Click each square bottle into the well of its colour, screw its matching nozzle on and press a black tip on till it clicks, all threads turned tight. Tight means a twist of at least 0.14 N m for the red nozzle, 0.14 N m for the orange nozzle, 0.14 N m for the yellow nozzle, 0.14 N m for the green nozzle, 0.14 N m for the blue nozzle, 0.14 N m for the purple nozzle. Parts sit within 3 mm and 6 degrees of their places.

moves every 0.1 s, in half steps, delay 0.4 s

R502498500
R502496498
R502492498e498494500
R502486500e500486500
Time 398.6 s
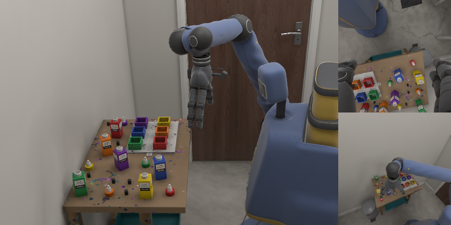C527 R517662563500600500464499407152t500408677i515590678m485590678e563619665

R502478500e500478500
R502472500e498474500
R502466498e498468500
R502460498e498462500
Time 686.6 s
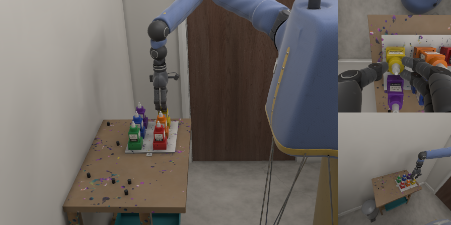C527 R476708669500600500478500403024t500477676i515523677m485523677e537588751

R503506497500540500500
R503506497500534500500
R503506497500530500500e500504500
R503506497500528500500
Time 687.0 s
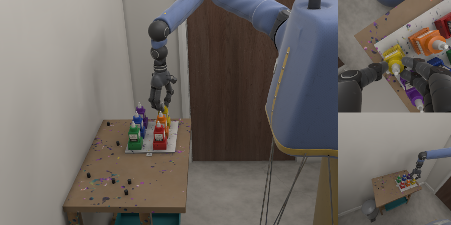C527 R477708669500600500431500428024t500476676i515523677m485523677e537590752

R503504497500528500500
R503506497500526500500
R501506497500524500500
R501504497500518500500
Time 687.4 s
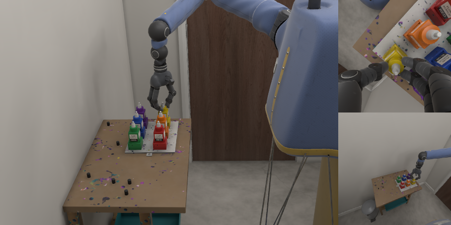C527 R477708669500600500418500443024t500477676i515523677m485523677e537590752

R503506497500510500500
hold
hold
R501502497t500512496i500491498m500491498
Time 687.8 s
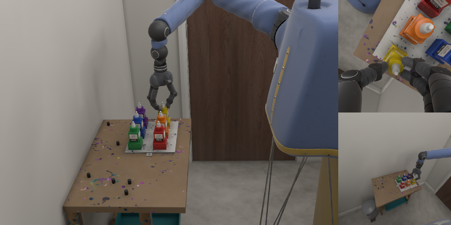C527 R477708669500600500409500459024t500477676i515523677m485523677e537590752

R501500497t500504498i500497499m500497499
R501496497t500499500i500501500m500501500
R501492497t500498500i500502500m500502500
R501480497t500497500i500504500m500503500e506486500
R503466495t500497500i500504500m500504500e507466496
R500446494500498500500t500497500i500503500m500503500e508450491
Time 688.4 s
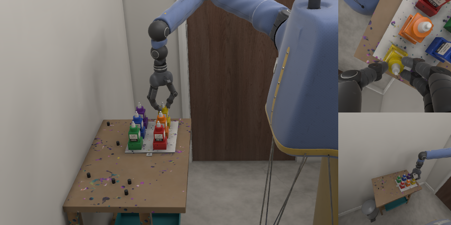C527 R477707669500600500408500460026t500475676i515523677m485524678e537590752

R491436490502494499500t500497500m500502500e500454487
R464446474500482500500m500501500e477466474
R440468457500468500500m500501500e451476459
R422486448500460500500i500501500e435482448
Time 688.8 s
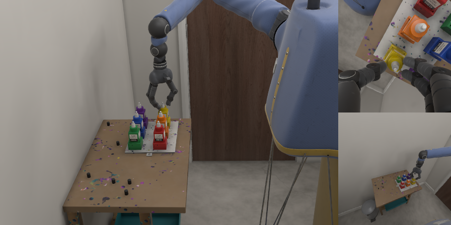C527 R477701669500600500408499460033t500472677i515528678m485527678e538584751

R419496444499458503500e433488444
R419500444499458503500e436492445
R421500444499458503500e438496445
R421502444499458503500e438498440
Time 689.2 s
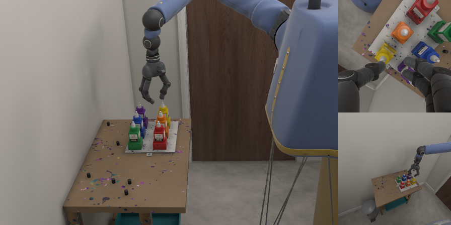C527 R465694661500600499418500442036t500470677i515528678m485528678e529577742

R421506446499458503500e440500440
R429528450499462503500e445512446
R437552455499468503500e446542457
R445568461499472503500
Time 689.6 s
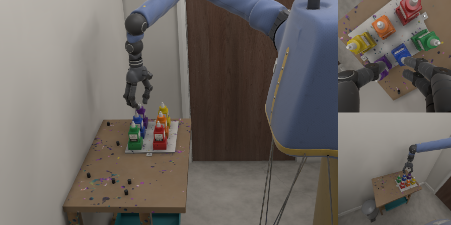C527 R448694650500600498440498420036t500470677i515529678m485528678e515574729

R450574464499474503500
R453576465497474503500
R458576467499476503500
R469564476499484503500
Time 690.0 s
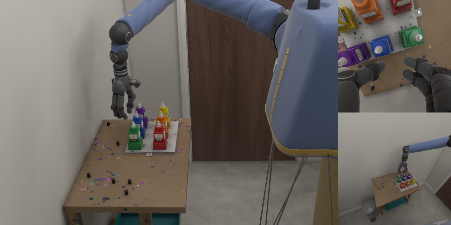C527 R433704641500600497461498408037t500470677i515529678m485529678e502580717

R483548487499490504500e481530479
R494530496
R499518496
R501508497500500500500
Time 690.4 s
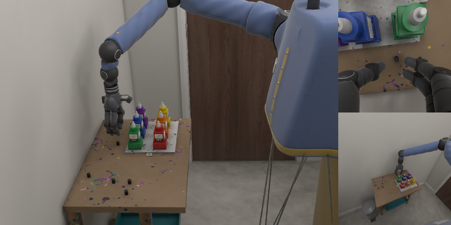C527 R424718635501600496477497403037t500470677i515529678m485529678e495587710

R501502497
hold
hold
R504514501t500504500i500497500m500496500
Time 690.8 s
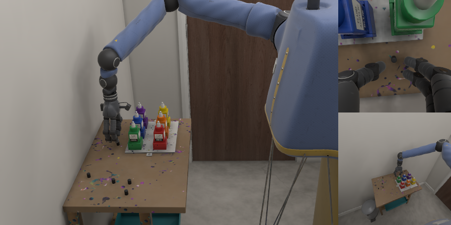C527 R423725634499600496480496402037t500470677i515529678m485529678e492592707

R503528503t500505500i500496500m500495500
R503530501t500505500
R502516499t500505500i500496500m500495500
Rt500505500i500496500m500495500
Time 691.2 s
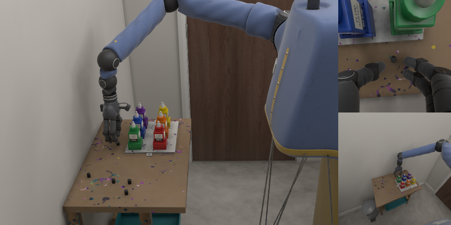C527 R423726634500600496480496402036t500470677i515529678m485528678e492593707

R504500499t500505500i500496500
R501498497t500505500i500496500m500495500
Rt500505500i500496500m500495500
Rt500505500i500496500
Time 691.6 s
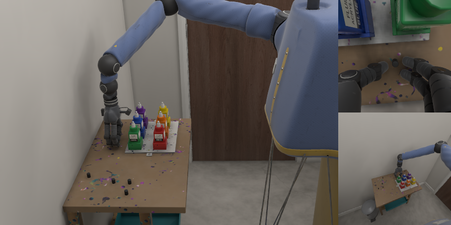C527 R423731634500600496480496402025t500476677i515524678m485523678e491596707

Rt500505500i500496500m500495500
Rt500505500i500496500m500495500
Rt500505500i500496500m500495500
Rt500505500i500496500m500495500
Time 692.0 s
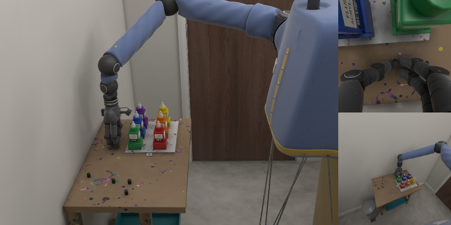C527 R423731634500600496480496402013t500483677i515519678m485517678e491596707

Rt500499500i500501500m500495500
Rt500501500i500499500m500498500
Rt500504498i500496499m500499499
Rt500508497i500494498m500497498
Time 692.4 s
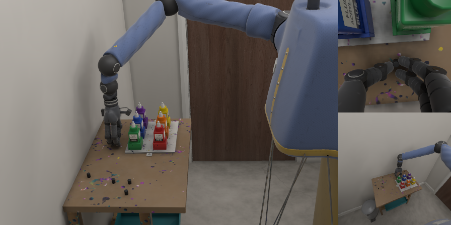C527 R423731634500600496480496402005t500487677i515517678m485512678e491596707

Rt500510496i500492497m500496498
hold
Ri500491497m500497499
R504494499
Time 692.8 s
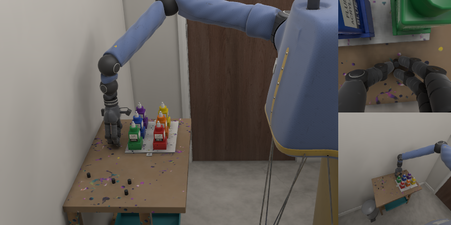C527 R423731634500600496480496402001t500488677i515517678m485508677e491596707

R504482499
R507466496t500506497i500490496
R515450493498500501500e508474506
R522434491498498501500
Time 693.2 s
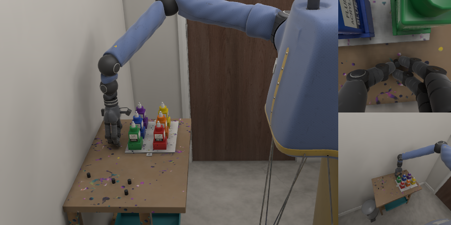C527 R423731634500600496480496402000t500490676i515517678m485505676e491596707

R532418488497498499500
R543410482497498499500
R548406480497496497500e528450522
R550406479495496497500e530450520
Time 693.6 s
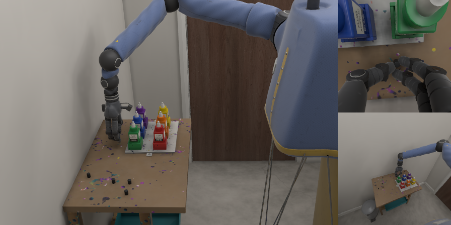C527 R425724634499600495480495402000t500490676i515517678m485505676e493592708

R552414479
R552430479497498497500
R543464482497498497500
R530494488497498497500
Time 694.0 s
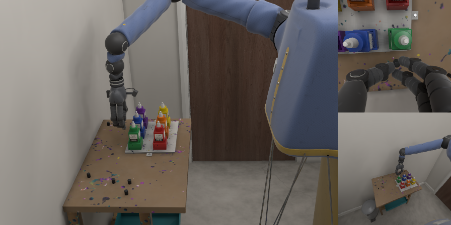C527 R434703630500600492482492402000t500490676i515517678m485505676e500579714

R515512493
R505512496
R503506497
hold
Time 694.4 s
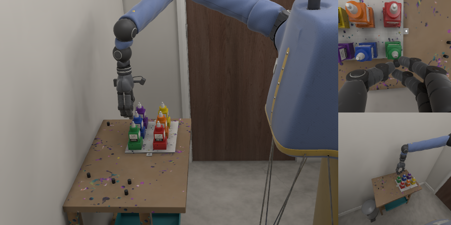C527 R443694627501600490483490402000t500490676i515517678m485505676e504576718

hold
hold
R499498498
R499500498501500497500
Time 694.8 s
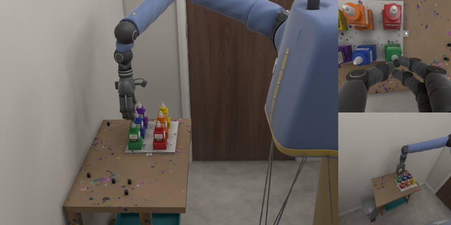C527 R444696626502599490483490402000t500490676i515517678m485505676e504577718

R502504499
R503508497
R504510499
R501510497
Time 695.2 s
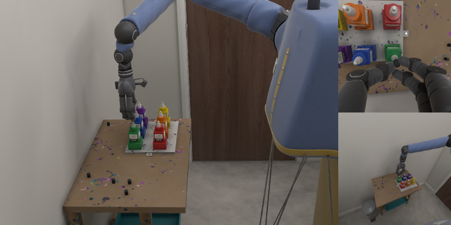C527 R443697626502599490483491402000t500490676i515517678m485505676e503577717

hold
hold
hold
R504498499t500505498i500492497
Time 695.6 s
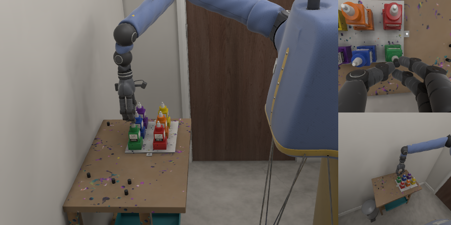C527 R444699627503600490483491402000t500490676i515517678m485505676e503579717

Rt500502499i500497499m500499500
Rt500499500i500501500m500501500
R501494497t500498500i500502500m500503500
R501484496t500497500i500503500m500504500e502490499
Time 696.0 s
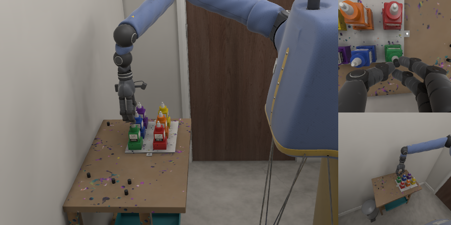C527 R444699626503600490483491402000t500490676i515517678m485505676e503579717

R502476493501500502500t500496500i500504500m500505500
R503474484505500503500t500487500i500511500m500515501
R505478475507500502500i500508500m500515502
R505484463511500503500i500503500m500513502
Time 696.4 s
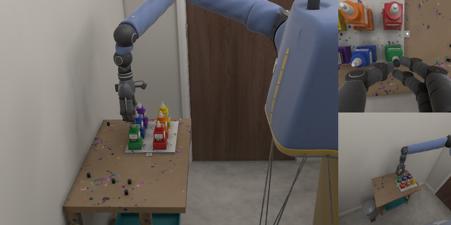C527 R443698626503599490483491402003t500487676i515519678m485507676e503578717

R505492458511500503500i500498500
R504498467509500501500
R502500480506500500500
R501502491m500501500
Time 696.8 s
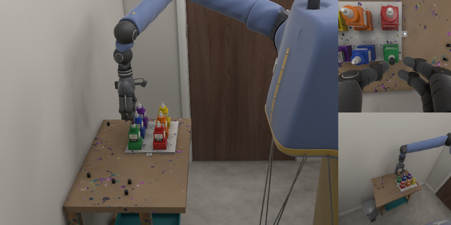C527 R444694622501600495483495402026t500476676i515528678m485521678e500574712

R503502497
R505506503
R506508504
R504512505t500499501e502504506
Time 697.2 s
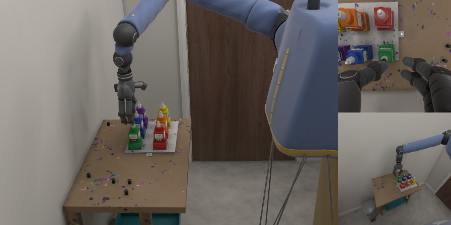C527 R444695617501600500484500401027t500475676i515525678m485524678e496573705

R504518507t500497501e502506506
R506522504t500495502e501514510
R506526504t500493503e501522515
Re500522513
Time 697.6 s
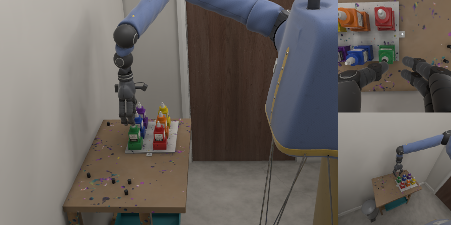C527 R444696619500600500484500401025t500477675i515525678m485524678e497573705

R505522503t500490505
Rt500488506
Rt500486507
R503520497t500484507
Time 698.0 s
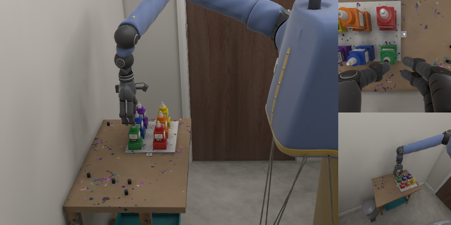C527 R445696620500600501484501401021t500481673i515525678m485524678e497572705

R502514487t500483507
R499508477t500482507
R499500477t500484506
R499492484
R499486484t500492502
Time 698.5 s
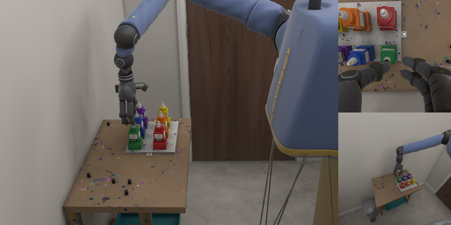C527 R445696619500600501484501401025t500478675i515525678m485524678e496572704

R498482480t500497500
R491492461t500508497
R485510440498500501500t500511496
R476534420498502501500e459524438
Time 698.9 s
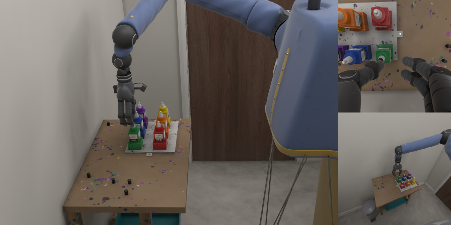C527 R444695616501600501483501401038t500464681i515525678m485524678e495572702

R472548408t500505498
R470554402499502503500
R470554402497502503500
R471552404e459548421
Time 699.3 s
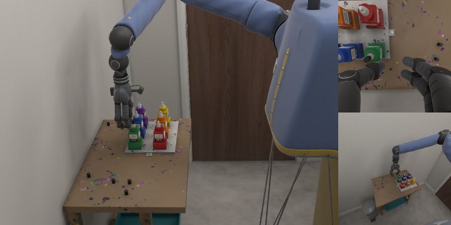C527 R441695606501600499483500401031t500471678i515525678m485524678e492573697

R471552404496500501500e463544413
R471554404496500501500
R472558408497502503500
R480550433
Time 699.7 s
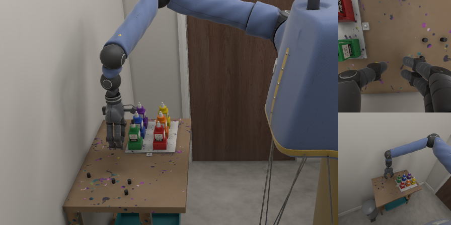C527 R434707586500600498482498402028t500474677i515525678m485524678e482580679

R490540461
R494526483
R499518492
R501508497
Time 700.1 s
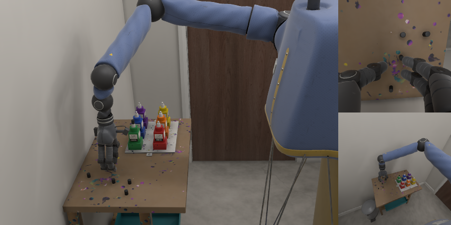C527 R427720566500600497481497402028t500474677i515525678m485524678e474592658

hold
hold
hold
R502514499t500505500i500494500m500495500e498508494
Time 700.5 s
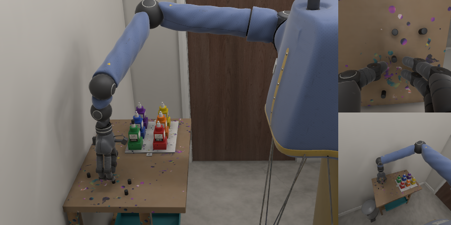C527 R426725564500600496481496402028t500474677i515525678m485524678e473596656

R502528499
R504528499t500505500i500494500m500495500
R502518499t500505500i500494500m500495500
Rt500505500i500494500m500495500
R502500499t500505500i500494500m500495500
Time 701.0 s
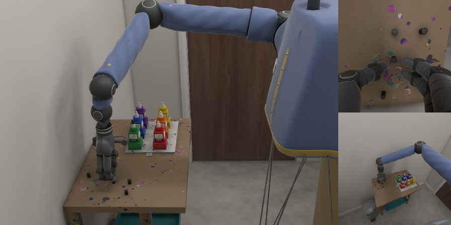C527 R426727564499600496481496402024t500476677i515523678m485523678e473597655

Rt500505500i500494500m500495500
Rt500505500i500494500m500495500
Rt500500499i500499499m500495500
Rm500495500
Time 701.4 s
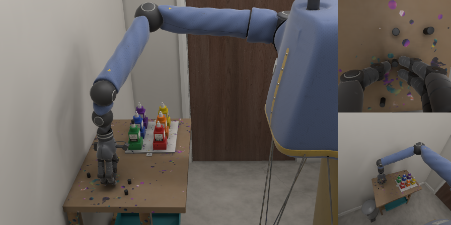C527 R426731564499600496481496402013t500481677i515516679m485517678e472599655

Rt500499499m500495500
Rt500506499i500494499m500499499
Rt500509498i500492498m500498498
Rt500511496i500490497m500497497
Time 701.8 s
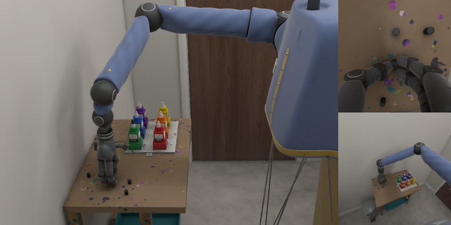C527 R427731564499600496481496402006t500484677i515513679m485511678e472599655

hold
Rt500508497i500489496
R502496499m500499500
R505484503
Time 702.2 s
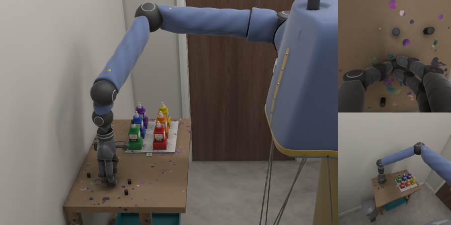C527 R426731564499600496481496402003t500485677i515513679m485508677e472599655

R509470508
R519460521
R533456538497500499500
R546452559497502499500e521468577
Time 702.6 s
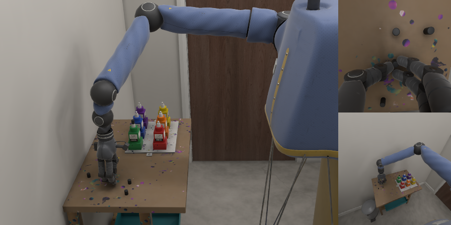C527 R427731564499600496481496402000t500487676i515513679m485505675e472599655

R556448574497502499500e528466594
R564448580e534470598
R565450582499502496500e540468598
R565452582499502496500
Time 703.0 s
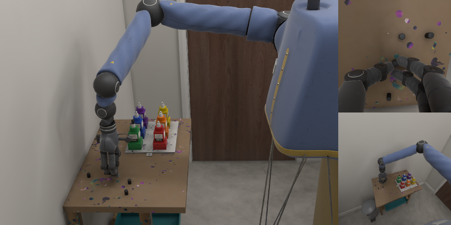C527 R430724569499600496481496402000t500487676i515514679m485505676e474594663

R562450581497502497500
R565450582
R565450582499502498500e558472595
R565450582499502498500e563472591
